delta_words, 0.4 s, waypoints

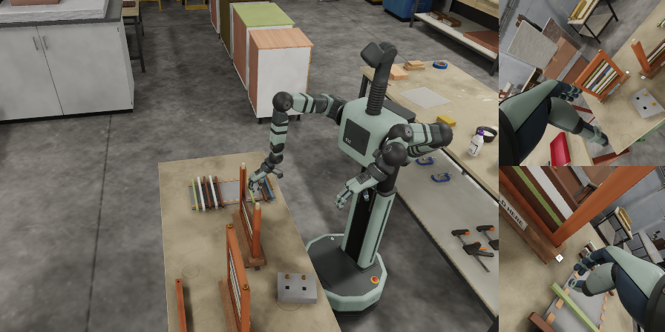R 53 1304 1515, -3 100 -2, -96 -3 -28, 15, tips 12 26 104, 20 53 105, 6 53 105, -8 34 55. L 343 846 932, 0 100 0, 98 0 22, 81, tips 13 10 103, 18 -89 104, 3 -89 105, -11 -90 102. Base. Camera 1422, 1 61 79, 100 -2 0

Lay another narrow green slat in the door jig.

R left 31 down 64 away 128 cw 4 close 1t500501500i500499500m500500500r500500500 L left 1 away 1 B500500500
